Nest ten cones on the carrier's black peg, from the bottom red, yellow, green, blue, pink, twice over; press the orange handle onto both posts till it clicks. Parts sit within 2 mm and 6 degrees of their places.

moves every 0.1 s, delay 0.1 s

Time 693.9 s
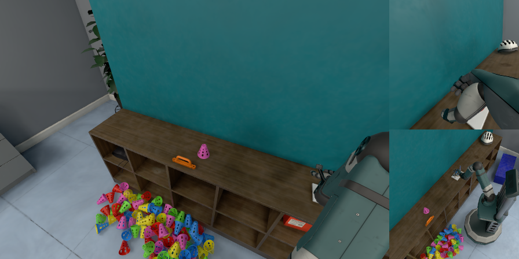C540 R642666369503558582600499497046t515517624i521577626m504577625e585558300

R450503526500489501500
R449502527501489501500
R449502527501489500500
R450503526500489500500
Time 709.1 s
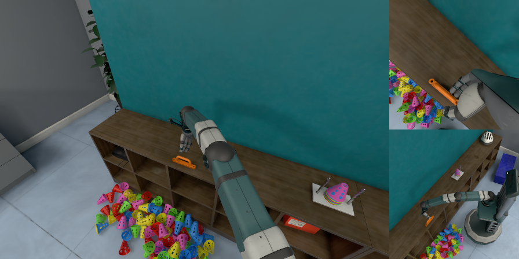C540 R485678416472582450536558574036t515522625i521572626m504572625e519602337

hold
hold
hold
hold
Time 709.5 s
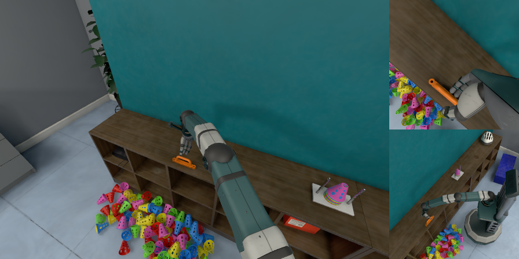C540 R484683417471582450535557574036t515522625i521572626m504572625e519603337

R501510502
R501520503
R501522502
R500518501
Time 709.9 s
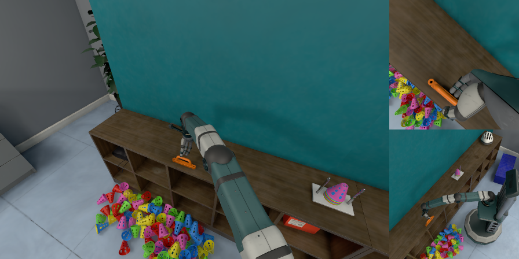C540 R485687417471582450535557574036t515522625i521572626m504572625e519607338

R500516501
R500516501
R500509501
hold
